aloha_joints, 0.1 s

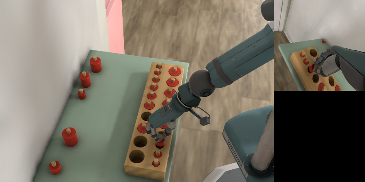R joints -83 -2 130 16 0, 98 440 109, 0 0 -100, 12 99 0, 5, tips 15 36 124, 24 55 125, 7 57 125. Torso joints 438. Base. Camera -516 673 1062, 64 -17 -75, -27 -96 -2
[-1.450, -0.041, 2.263, 0.275, -0.001, 0.05, 0.015, 0.036, 0.124, 0.024, 0.055, 0.125, 0.007, 0.057, 0.125, 0.438, 0.000, 0.000, 0.000]

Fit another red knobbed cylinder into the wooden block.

[-1.453, -0.038, 2.261, 0.283, 0.002, 0.00, 0.016, 0.047, 0.120, 0.022, 0.049, 0.123, 0.006, 0.050, 0.123, 0.438, 0.000, 0.000, 0.000]
